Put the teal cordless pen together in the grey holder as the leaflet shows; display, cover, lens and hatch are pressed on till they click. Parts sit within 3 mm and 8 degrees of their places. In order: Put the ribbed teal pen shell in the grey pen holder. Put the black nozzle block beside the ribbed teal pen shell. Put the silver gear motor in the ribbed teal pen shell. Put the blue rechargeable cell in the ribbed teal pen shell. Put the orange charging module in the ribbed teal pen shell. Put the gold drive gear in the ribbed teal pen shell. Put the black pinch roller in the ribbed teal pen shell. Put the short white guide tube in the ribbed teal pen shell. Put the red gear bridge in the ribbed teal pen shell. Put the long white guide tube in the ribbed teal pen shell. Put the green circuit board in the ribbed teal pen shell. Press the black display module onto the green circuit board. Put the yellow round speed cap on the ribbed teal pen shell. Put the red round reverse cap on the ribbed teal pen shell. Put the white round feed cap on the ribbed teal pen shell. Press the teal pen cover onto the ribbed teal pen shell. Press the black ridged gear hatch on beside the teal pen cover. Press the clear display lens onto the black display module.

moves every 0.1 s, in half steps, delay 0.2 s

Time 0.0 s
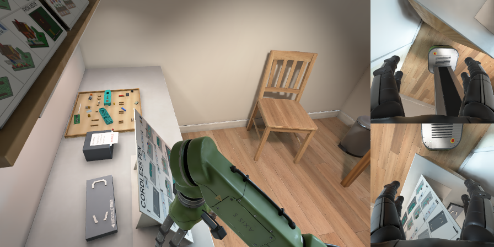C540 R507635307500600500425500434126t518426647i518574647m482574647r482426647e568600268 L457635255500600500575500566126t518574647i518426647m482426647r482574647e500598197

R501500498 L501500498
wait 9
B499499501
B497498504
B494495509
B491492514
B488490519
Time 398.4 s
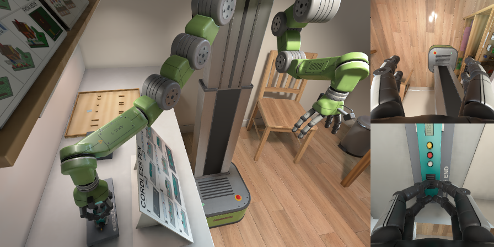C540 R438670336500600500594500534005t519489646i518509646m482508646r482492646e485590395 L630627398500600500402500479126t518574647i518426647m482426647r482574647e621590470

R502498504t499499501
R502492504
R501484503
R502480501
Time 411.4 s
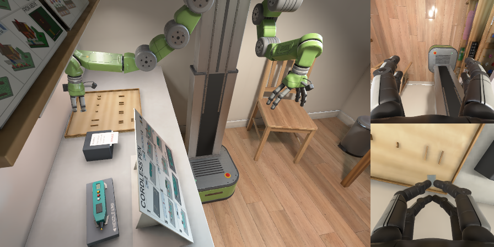C540 R377659458486599493548501412003t519491646i518510646m482506646r482493646e461597477 L620627441500600500402500479126t518574647i518426647m482426647r482574647e611590513

B530501498
B518501499
hold
hold
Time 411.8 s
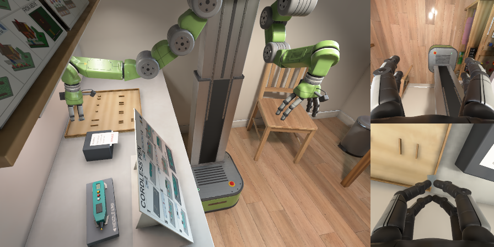C540 R381659442486599493547501412003t519491646i518510646m482506646r482493646e465597461 L624627423500600500402500479126t518574647i518426647m482426647r482574647e615590496

hold
hold
hold
hold
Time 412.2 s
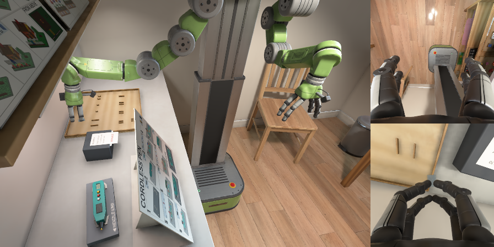C540 R381659442486599493547500412003t519491646i518510646m482506646r482493646e466597459 L624627423500600500402500479126t518574647i518426647m482426647r482574647e616590495

hold
hold
hold
hold
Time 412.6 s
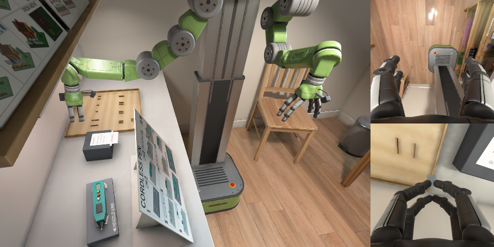C540 R381659441486599493547500412003t519491646i518510646m482506646r482493646e466597459 L624627422500600500402500479126t518574647i518426647m482426647r482574647e616590495

R502498475500490500500
R502498443500478500500
R503498417500468500500
R504498404500462500500
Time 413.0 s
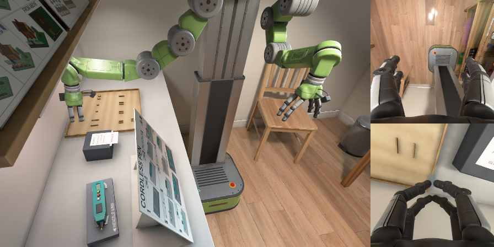C540 R381659440486599493550500413003t519491646i518510646m482506646r482493646e466597458 L624627423500600500402500479126t518574647i518426647m482426647r482574647e616590495

R509498393500458500500
R514496389497456501500
R523496390497454501500t500502499i500497499m500496498r500504498
R532496391499454502500t500503499m500495498r500505498
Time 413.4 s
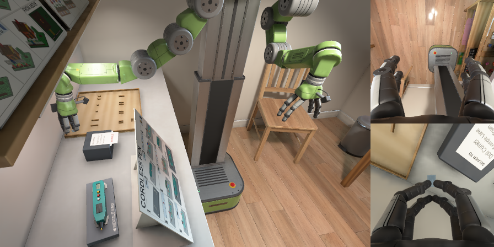C540 R381659423489599490568501427003t519491646i518510646m482506646r482493646e462592450 L624627423500600500402500479126t518574647i518426647m482426647r482574647e616590495

R544496395500454500500i500496498m500494497r500506497
R552496398500454500500m500495498r500505498
R562496404497454501500m500494497
R569498412497456501500t500502499i500498499m500497499r500503499
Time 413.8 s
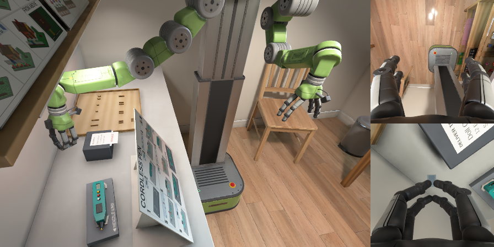C540 R388659396493599487590500457003t519492646i518510646m482506646r482493646e461586439 L624627423500600500402500479126t518574647i518426647m482426647r482574647e616590495

R578498420500456500500
R583496426500454500500
R590498435498456499500
R588500444498458499500
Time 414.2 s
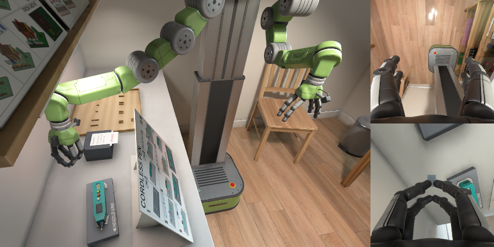C540 R400659378497599485599500485003t519492646i518510645m482506646r482493646e466586430 L624627422500600500402500479126t518574647i518426647m482426647r482574647e616590495

R582502454498462499500
R572506461498468499500
R555518472500476500500
R537528481500482500500
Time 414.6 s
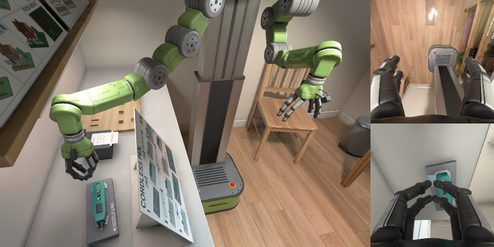C540 R421659363503599485598500520003t519492646i518510645m482506646r482493646e475590426 L624627422500600500402500479126t518574647i518426647m482426647r482574647e616590495

R520530492
R508526498
R501514503
R501502503
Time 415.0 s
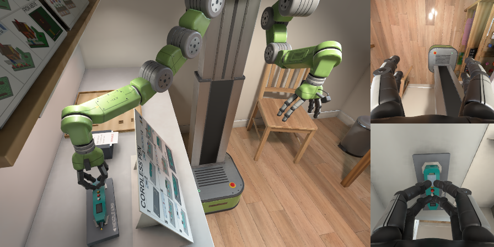C540 R429664359505599486594500533003t519492646i518510645m482506646r482493646e478591424 L624627422500600500402500479126t518574647i518426647m482426647r482574647e616590495

hold
hold
hold
hold
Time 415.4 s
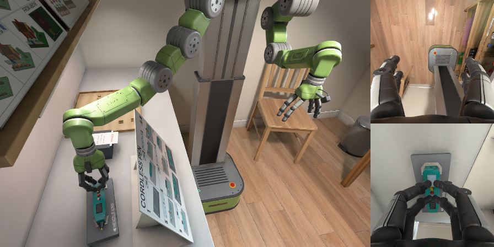C540 R429667359505599485594500533003t519492646i518510645m482506646r482493646e478591424 L624627422500600500402500479126t518574647i518426647m482426647r482574647e616590495

hold
R501502498500498500500
R501504496
R502506497499498502500
R502504501
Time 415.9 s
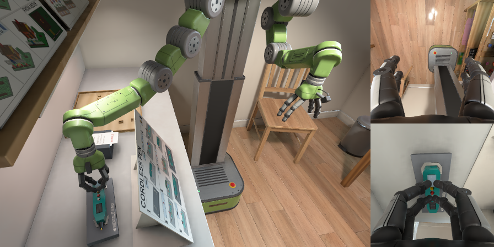C540 R429667358505599485594500533002t519492646i518510645m482506646r482493646e478591423 L624627422500600500402500479126t518574647i518426647m482426647r482574647e616590495

R502506504
R501506503
hold
hold
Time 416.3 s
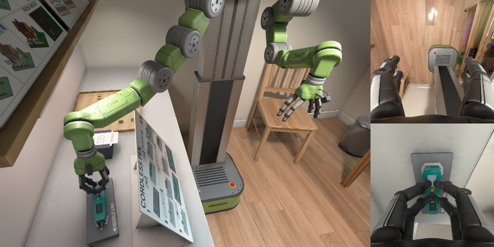C540 R429669358504599485594501534002t519492646i518510645m482506646r482493646e478591423 L624627422500600500402500479126t518574647i518426647m482426647r482574647e616590495

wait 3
R503502502
R503506502498502499500
R502508504
R502510504
Ri500496499m500495498r500505498
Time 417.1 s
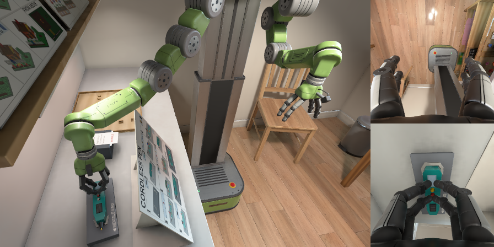C540 R429669358504599485594501534003t519492645i518511645m482506646r482493646e477590423 L624627423500600500402500479126t518574647i518426647m482426647r482574647e616590495

R503512502t500502499
Rt500503499i500494498m500494497r500506497
R502512504m500493497r500507497
hold
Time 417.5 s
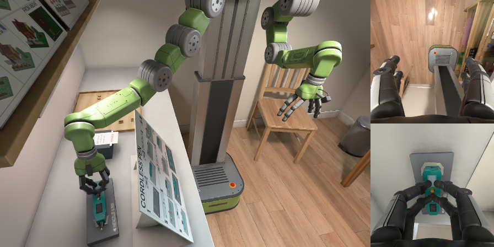C540 R429670358504599485594501533003t518492645i518511645m482506646r482493646e477590422 L624627423500600500402500479126t518574647i518426647m482426647r482574647e616590495

hold
R503506502
R503502502m500494497r500506497
R502500504t500502499i500495499m500497498r500504498
Rt500499501i500498501m500502500r500499500
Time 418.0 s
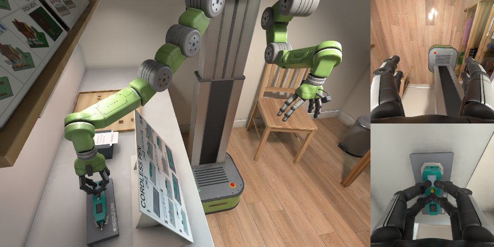C540 R429670358504599485594501533003t518492645i518511645m482506646r482494646e477590422 L624627423500600500402500479126t518574647i518426647m482426647r482574647e616590495

R502498504500500500500t500497501i500500501m500505501r500496501
R502492504r500495501
R502482501t500497501i500501501
R502472501t500496500i500503500m500504500r500496500
